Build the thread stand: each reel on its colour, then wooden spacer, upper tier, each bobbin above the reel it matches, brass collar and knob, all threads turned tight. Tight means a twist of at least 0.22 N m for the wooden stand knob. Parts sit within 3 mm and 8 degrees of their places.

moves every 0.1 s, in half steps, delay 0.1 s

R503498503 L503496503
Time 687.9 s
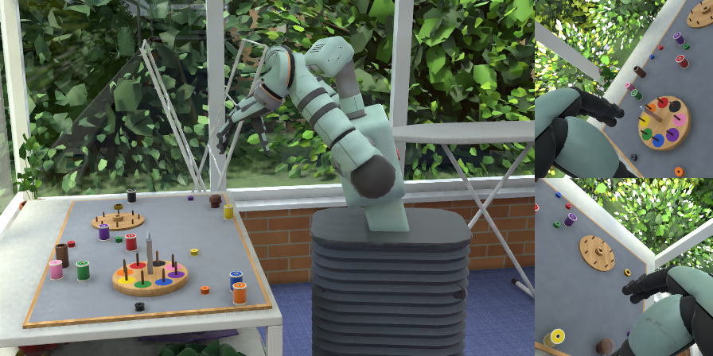C515 R485591719500600500400500509081t513490603i520589604m505590605e510544792 L489581602500600500600500491080t513510603i518411604m503410605e557587572

hold
R502496501i501500500
R502496501m501500500
Ri502500500m502500500
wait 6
R504500499496502499500
R510502497489502494500e500504506
R515504493483504488500e503504510
R519506488476508483500e502504511
R526506482470510478500e503506516
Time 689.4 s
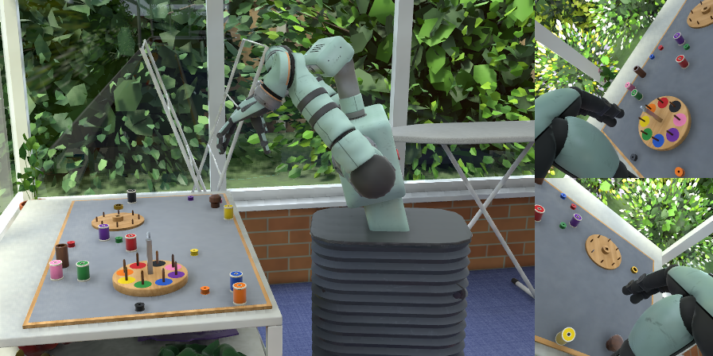C515 R486592717505600493401506511081t513490603i520589604m505590605e510545793 L489581602500600500600500491080t513510603i518411604m503410605e557587572

R532504477463514472500e503508520
R538502471456518463500e504512523
R542492466450524456500e508512526 L502496501
R545480463444532448500e508514531
R547466459439540440500e510514531
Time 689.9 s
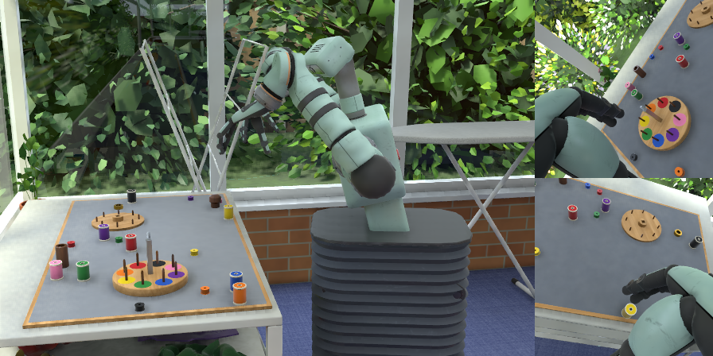C515 R496592708529584455410541518081t513490603i520589604m505590605e512547798 L489581602500600500600500491080t513510603i518411604m503410605e557588572

R543448458434546429500e513514535
R533430461431552420500e515516535
R516412468429560408500e516518538
R493400478427566397500e516522538
R468392495425568390500e519522537
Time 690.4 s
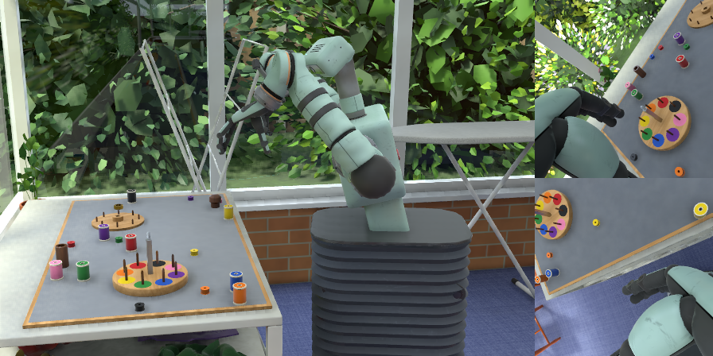C515 R505574695529513405469595503081t513490603i520589604m505590605e516550808 L489581602500600500600500491080t513510603i518411604m503410605e557587572

R443394516426568382500e521522537
R418404538422568374500e522522538
R400422564421570371500
R387450589419568371500
R386480608414568373500
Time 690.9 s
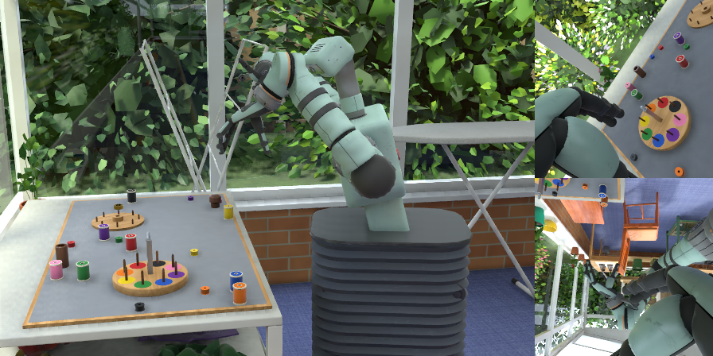C515 R484546702441461429548554431081t513490603i520589604m505590605e523554818 L489581602500600500600500491080t513510603i518411604m503410605e557587572

R392510627415570378500e531522532
R408538641414572386500e538516531
R430560653414576397500e538520531
R454576658420578405500e538520529
R480588654427578414500e541520528
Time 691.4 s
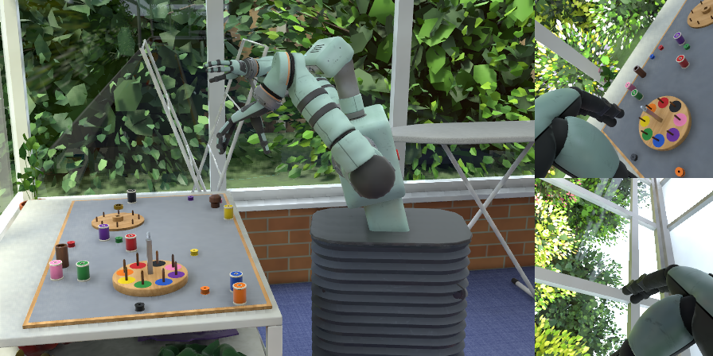C515 R456552735403522491498454411081t513490603i520589604m505590605e533560827 L489581602500600500600500491080t513510603i518411604m503410605e557588572

R506592643436578424500e539518523
R528592629444576433500e540514519
R545586612452574440500e535512515
R555574594462568446500e529510513
R561562579470560453500e526510510
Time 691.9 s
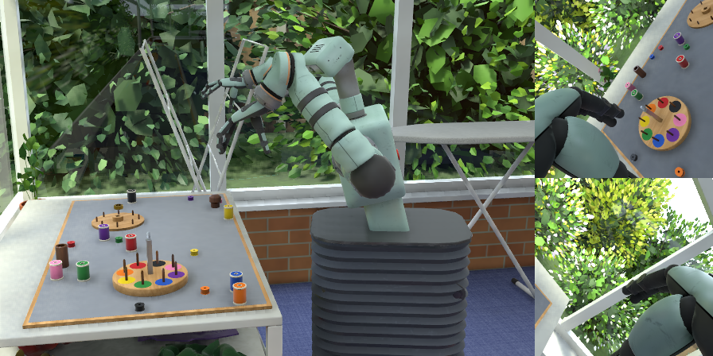C515 R459582777454588511411454491081t513490603i520589604m505590605e545565833 L489580602500600500600500491080t513510603i518411604m503410605e557588572

R561550567476552460500
R557542553483544466500
R551530540487536472500
R542522530491528478500
R532514522495520483500
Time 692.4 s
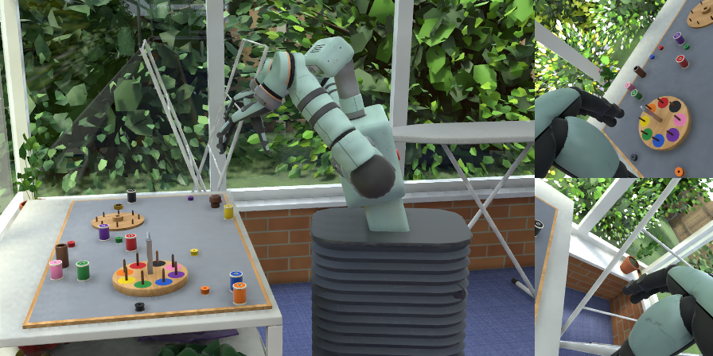C515 R476596794491600502409491541081t513490603i520589604m505590605e553567836 L489580602500600500600500491080t513510603i518411604m503410605e557588572

R521508514497514490500
R511502506
hold
R502498501501500498500
hold
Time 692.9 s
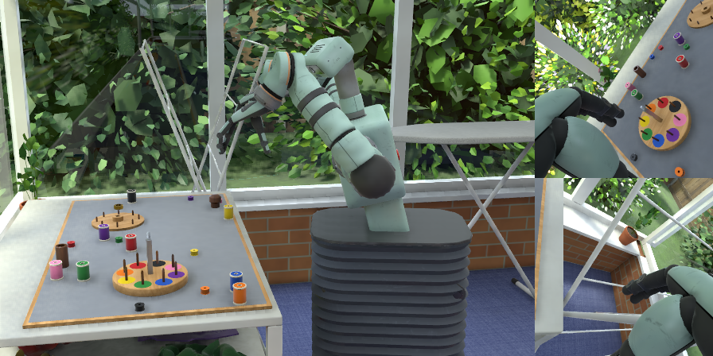C515 R480599797499600500414499551081t513490603i520589604m505590605e555568836 L489580602500600500600500491080t513510603i518411604m503410605e557588572

hold
hold
R504496501
R506494502
hold
hold
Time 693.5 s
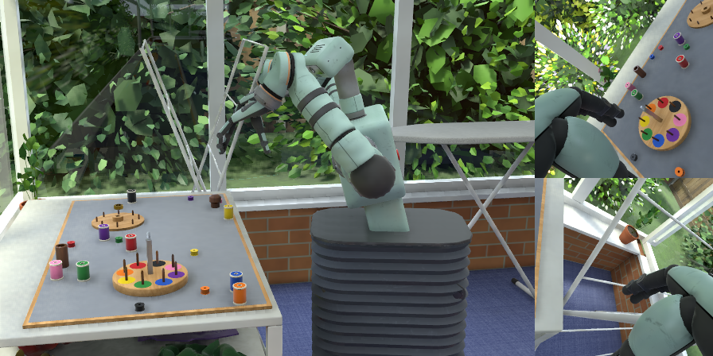C515 R481599797500600500414500551081t513490603i520589604m505590605e555568836 L489580602500600500600500491080t513510603i518411604m503410605e557588572

hold
R498504487500498500500t500504501i500492501m500495500 L495506507
R495512468500496500500t500510501i500487501m500489500 L486516516
R488526445500496500500t500511501i500486501m500488500 L473532527
R482538426500494500500t500513500i500489500m500488500 L461546537
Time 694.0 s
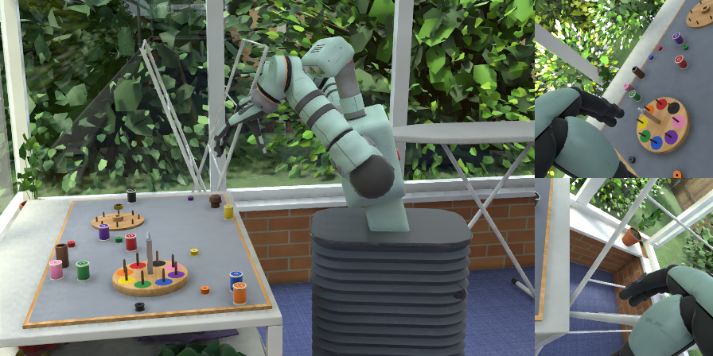C515 R480601792500600500413500549072t513496605i520579606m505582605e552567836 L487583605500600500600500491080t513510603i518411604m503410605e557588572

R482544415498494499500t500511500i500490500m500488500 L455554543
R484544409497494501500t500510500i500496500m500490500 L451558546
R487544408499494502500t500506500i500496500m500495500e402506458 L451558548
R487546408499494502500t500502500i500499500m500499500 L453558549
R488546410498494499500t500506500i500496500m500498500 L456556546
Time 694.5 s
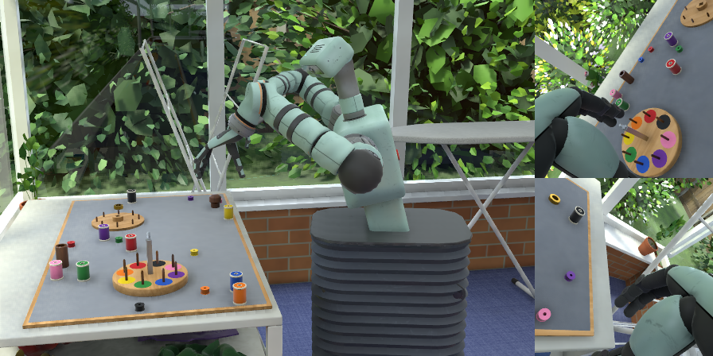C515 R474614767500600501410500544046t513510605i520568606m505569605e528566827 L473600617501600500600499491080t513510603i518411604m503410605e551585573

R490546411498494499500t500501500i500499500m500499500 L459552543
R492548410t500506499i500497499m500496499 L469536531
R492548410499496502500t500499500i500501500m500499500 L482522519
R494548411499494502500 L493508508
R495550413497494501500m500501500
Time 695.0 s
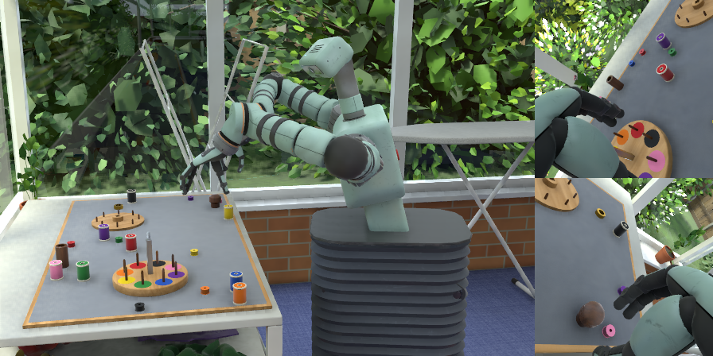C515 R471628742500600501408500540040t513514604i520566605m505566605e504569807 L464611625500600500600500491080t513510603i518411604m503410605e544578575

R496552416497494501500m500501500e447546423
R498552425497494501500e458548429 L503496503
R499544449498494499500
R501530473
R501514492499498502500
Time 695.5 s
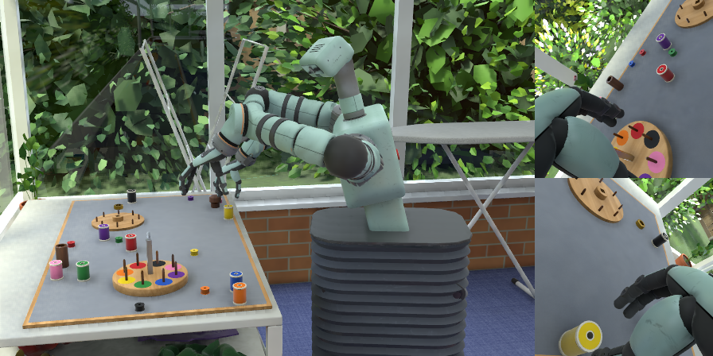C515 R470642722501600500406501535043t513512605i520567606m505567605e491578787 L464611625500600500600500491080t513510603i518411604m503410605e544578576

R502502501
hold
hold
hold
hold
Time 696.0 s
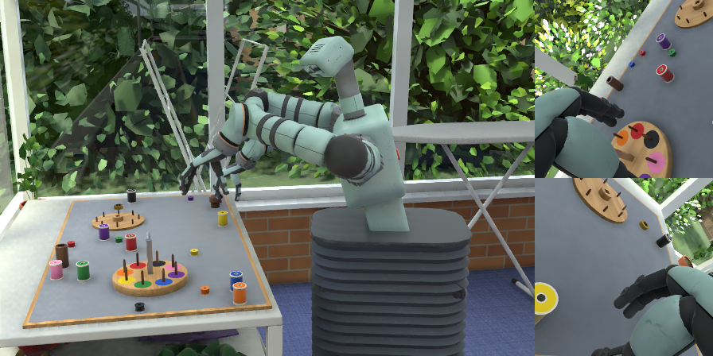C515 R470644722500600500406500535043t513512605i520567606m505567605e491579785 L464611626500600500600500491080t513510603i518411604m503410605e544578576

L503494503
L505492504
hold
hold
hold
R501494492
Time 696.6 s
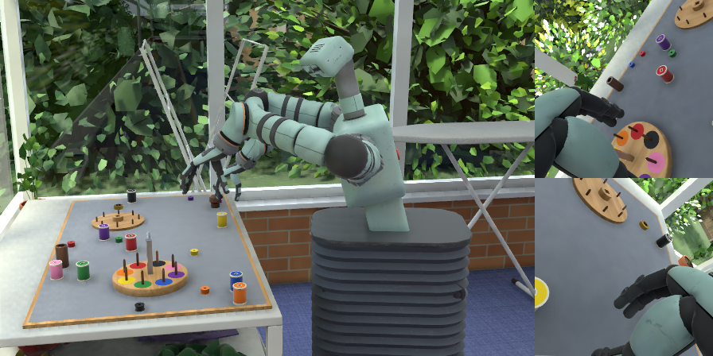C515 R470644722500600500406500535043t513512605i520567606m505567605e491579786 L464611626500600500600500491080t513510603i518411604m503410605e544578576

R499488480
R495484460
R491482442
R490488435
R492498440498498499500
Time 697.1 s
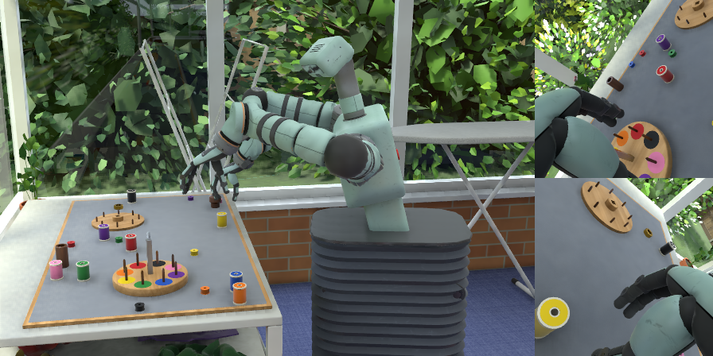C515 R468641713500600500406500535043t513512605i520567606m505567605e489577777 L464611626500600500600500491080t513510603i518411604m503410605e544578576

R495508460e493524466
R500514483e495524485
R501510498e497516497
Re498508499
hold
